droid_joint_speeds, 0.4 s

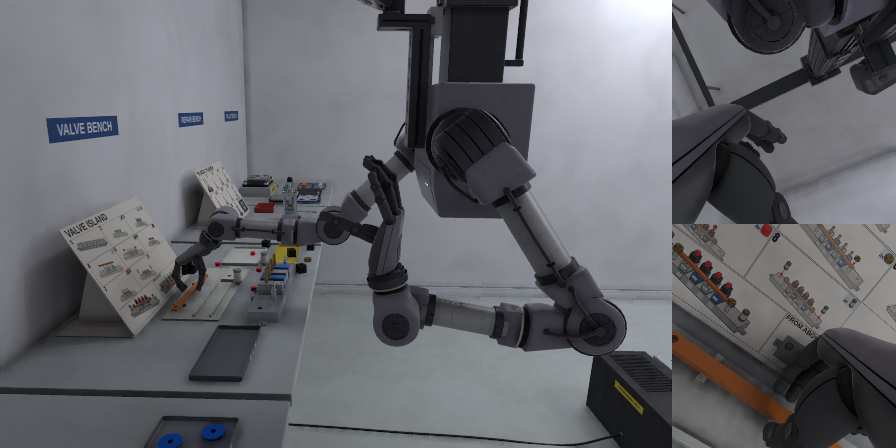R joints 39 -2 55 -3 -58 2, 697 -257 34, -1 0 -100, 100 -2 -1, 29, tips 15 25 124, 22 69 126, 5 69 125, -11 41 66, -27 37 59. L joints -40 11 137 7 69 5, 244 278 414, 76 -17 62, 61 -13 -78, 96, tips 15 12 123, 26 -105 124, 5 -106 125, -16 -106 122, -40 -102 103. Torso joints 510. Base. Camera 245 1030 545, 2 -97 -24, -100 -3 1

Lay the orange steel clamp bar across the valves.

[0.00, 0.00, -0.05, 0.00, 0.05, 0.00, 0.70, 0.000, 0.000, 0.000, 0.000, 0.000, 0.000, 0.000, 0.000, 0.000, 0.000, 0.000, 0.000, 0.000, 0.000, 0.000, 0.00, 0.00, 0.00, 0.00, 0.00, 0.00, 0.00, 0.000, 0.000, 0.000, 0.000, 0.000, 0.000, 0.000, 0.000, 0.000, 0.000, 0.000, 0.000, 0.000, 0.000, 0.000, 0.000, 0.000, 0.000, 0.000]
